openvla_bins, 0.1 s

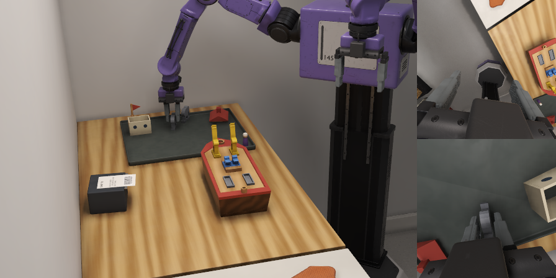R -139 -83 2342, 4 91 41, -100 1 9, 29. L 376 -138 1483, 4 91 41, -87 -17 47, 94. Base. Camera 1739, -4 -91 -41

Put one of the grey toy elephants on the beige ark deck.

128 128 128 128 128 128 80 128 128 128 128 128 128 255 128 128 128
